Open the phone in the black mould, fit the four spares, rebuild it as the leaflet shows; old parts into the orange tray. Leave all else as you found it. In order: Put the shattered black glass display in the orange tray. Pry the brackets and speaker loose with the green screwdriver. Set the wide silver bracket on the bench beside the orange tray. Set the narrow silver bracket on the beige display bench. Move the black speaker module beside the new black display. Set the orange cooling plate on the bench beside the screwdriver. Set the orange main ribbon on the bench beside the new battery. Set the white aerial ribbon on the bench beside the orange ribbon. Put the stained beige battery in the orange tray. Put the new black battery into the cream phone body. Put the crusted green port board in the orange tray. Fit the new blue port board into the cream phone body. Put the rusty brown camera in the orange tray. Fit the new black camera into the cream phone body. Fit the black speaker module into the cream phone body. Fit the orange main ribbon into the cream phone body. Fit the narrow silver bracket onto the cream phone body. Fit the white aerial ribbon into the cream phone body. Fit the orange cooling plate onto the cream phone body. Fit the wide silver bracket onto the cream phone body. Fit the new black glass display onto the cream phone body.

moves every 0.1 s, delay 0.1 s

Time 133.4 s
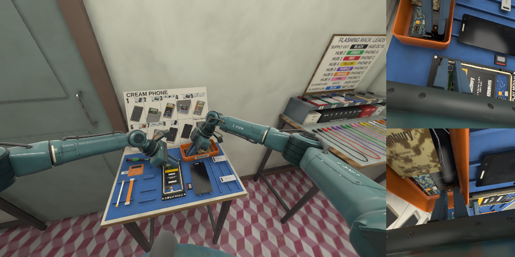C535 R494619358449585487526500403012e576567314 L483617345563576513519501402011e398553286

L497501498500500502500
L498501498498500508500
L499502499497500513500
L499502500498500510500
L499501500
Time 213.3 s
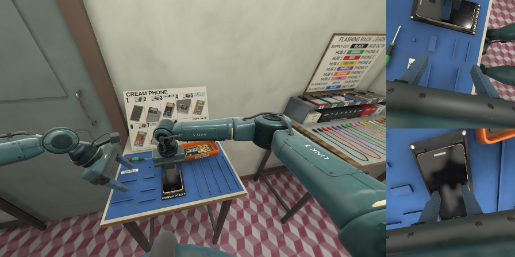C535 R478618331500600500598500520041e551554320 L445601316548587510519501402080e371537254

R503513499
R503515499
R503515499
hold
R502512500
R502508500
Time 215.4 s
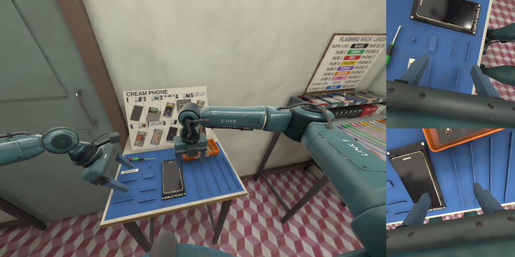C535 R499604334499600500598501520081e571547318 L445601316548587510519501402080e371537254

R527484504
R519489503
R510495501
R503498500
hold
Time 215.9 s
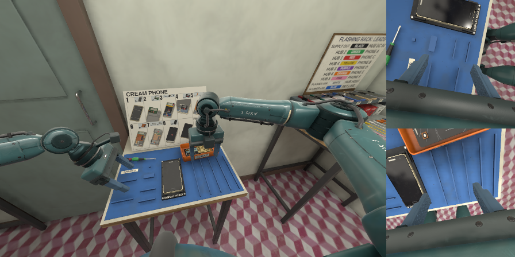C535 R510597335499600500598501520081e583544315 L445601316548587510519501402080e371537254

hold
hold
hold
hold
hold
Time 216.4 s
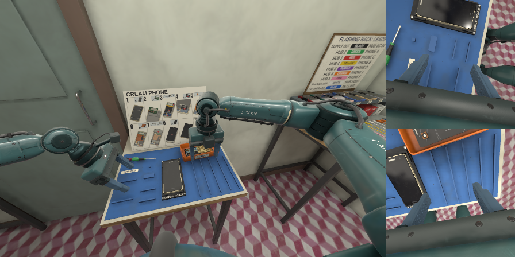C535 R510597335500600500598500520081e583544315 L445601316548587510519501402080e371537254

hold
hold
hold
hold
hold
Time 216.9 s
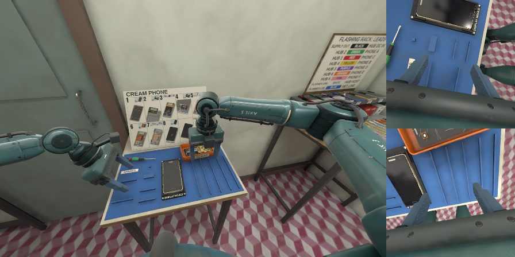C535 R510597335500600500598500520081e583544315 L445601316548587510519501402080e371537254

done
